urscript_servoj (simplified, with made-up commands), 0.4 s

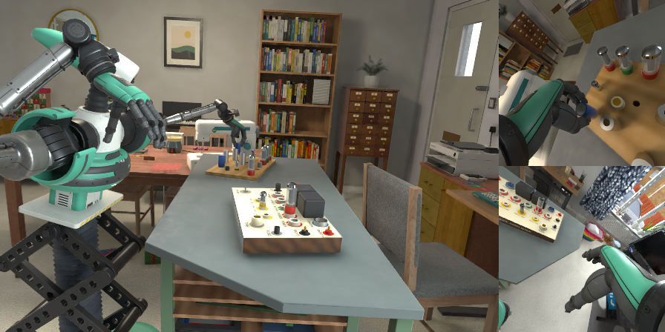R joints 131 91 -64 127 -79 104 -142, 341 -327 290, 1 0 -100, 100 0 1, 96, tips 15 -12 123, 21 106 124, 4 106 125, -13 107 122, -28 104 102. L joints 140 104 -108 72 64 -71 18, 368 774 88, 1 0 -100, -65 -76 0, 22, tips 15 -29 124, 24 -65 125, 6 -66 125, -10 -40 60, -21 -40 54. Torso joints 197. Base. Camera 684 -1038 433, -13 96 -24, 99 15 5
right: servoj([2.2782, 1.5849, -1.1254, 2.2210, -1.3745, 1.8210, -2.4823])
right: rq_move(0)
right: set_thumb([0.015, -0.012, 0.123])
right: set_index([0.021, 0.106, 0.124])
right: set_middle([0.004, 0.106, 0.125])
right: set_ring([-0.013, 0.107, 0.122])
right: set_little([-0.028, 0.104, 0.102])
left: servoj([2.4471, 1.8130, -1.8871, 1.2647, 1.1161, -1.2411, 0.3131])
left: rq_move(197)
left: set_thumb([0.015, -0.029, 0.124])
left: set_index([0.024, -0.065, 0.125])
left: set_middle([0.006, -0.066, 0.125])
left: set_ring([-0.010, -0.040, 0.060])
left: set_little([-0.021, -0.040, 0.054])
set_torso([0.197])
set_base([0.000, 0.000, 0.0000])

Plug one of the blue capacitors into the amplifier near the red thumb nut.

right: servoj([2.2798, 1.5847, -1.1239, 2.2202, -1.3733, 1.8227, -2.4826])
left: servoj([2.5225, 1.7441, -1.8192, 1.3633, 1.1053, -1.4338, 0.3361])
left: rq_move(236)
left: set_thumb([0.018, -0.056, 0.113])
left: set_index([0.021, -0.050, 0.120])
left: set_middle([0.006, -0.051, 0.119])
left: set_ring([-0.010, -0.041, 0.058])
left: set_little([-0.021, -0.041, 0.052])
set_base([0.000, 0.000, -0.0002])
